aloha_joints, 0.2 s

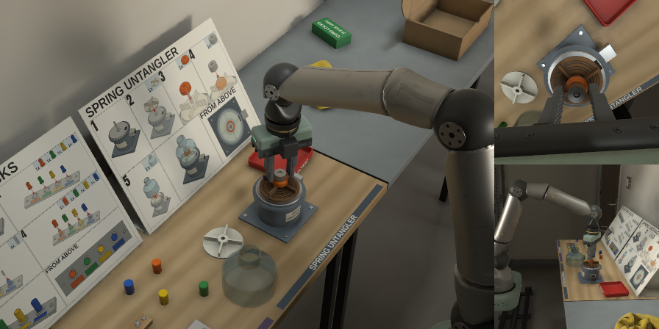R joints 20 15 14 97 -4 68 -152, 515 -74 122, 0 0 -100, -56 -83 0, 34. Torso joints 354. Camera -45 836 1125, 42 -60 -68, -82 -58 0
[0.354, 0.259, 0.242, 1.696, -0.068, 1.193, -2.645, 0.31, 0.354]

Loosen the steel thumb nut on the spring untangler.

[0.329, 0.257, 0.213, 1.696, -0.060, 1.193, -2.451, 0.31, 0.354]
